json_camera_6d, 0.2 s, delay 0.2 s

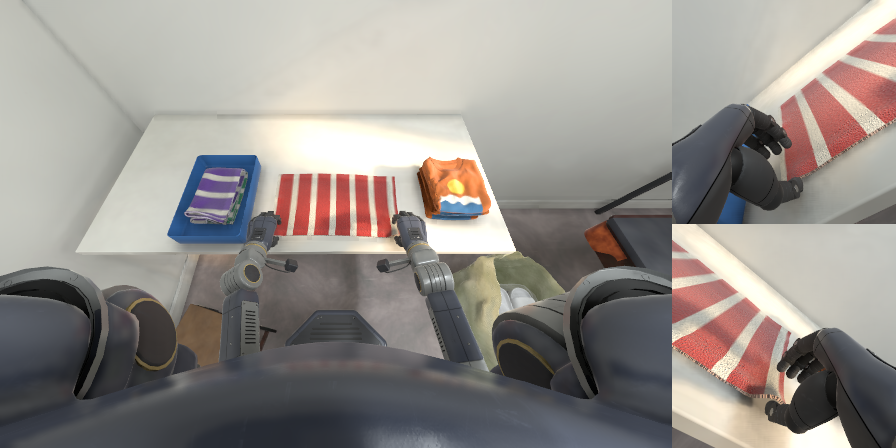R 192 19 707, -2 5 100, -3 -100 5, 36, tips 15 21 125, 21 73 125, 4 73 125, -12 73 122, -28 75 109. L -187 20 707, 1 5 100, -3 100 -5, 37, tips 15 -21 124, 21 -72 126, 4 -72 125, -13 -73 121, -27 -74 110. Base. Head 0 62. Camera 667, 0 -47 -88
{"right": {"position": [0.192, 0.019, 0.707], "rotation": [-0.999, 0.033, -0.020, -0.034, -0.998, 0.049], "gripper": 0.036, "thumb": [0.015, 0.021, 0.125], "index": [0.021, 0.073, 0.125], "middle": [0.004, 0.073, 0.125], "ring": [-0.012, 0.073, 0.122], "little": [-0.028, 0.075, 0.109]}, "left": {"position": [-0.187, 0.020, 0.707], "rotation": [1.000, 0.026, -0.013, -0.026, 0.998, -0.053], "gripper": 0.037, "thumb": [0.015, -0.021, 0.124], "index": [0.021, -0.072, 0.126], "middle": [0.004, -0.072, 0.125], "ring": [-0.013, -0.073, 0.121], "little": [-0.027, -0.074, 0.110]}, "base": [0.000, 0.000, 0.000], "head": [-0.001, 1.081]}

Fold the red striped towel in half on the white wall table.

{"right": {"position": [0.191, 0.026, 0.703], "rotation": [-0.999, 0.033, -0.020, -0.034, -0.998, 0.050], "gripper": 0.037, "thumb": [0.015, 0.021, 0.124], "index": [0.021, 0.073, 0.125], "middle": [0.004, 0.072, 0.126], "ring": [-0.012, 0.073, 0.122], "little": [-0.028, 0.075, 0.109]}, "left": {"position": [-0.187, 0.026, 0.702], "rotation": [1.000, 0.026, -0.013, -0.026, 0.998, -0.053], "gripper": 0.037, "thumb": [0.015, -0.020, 0.125], "index": [0.021, -0.072, 0.126], "middle": [0.004, -0.072, 0.126], "ring": [-0.012, -0.073, 0.121], "little": [-0.028, -0.074, 0.110]}, "base": [0.000, 0.000, 0.000], "head": [-0.001, 1.081]}
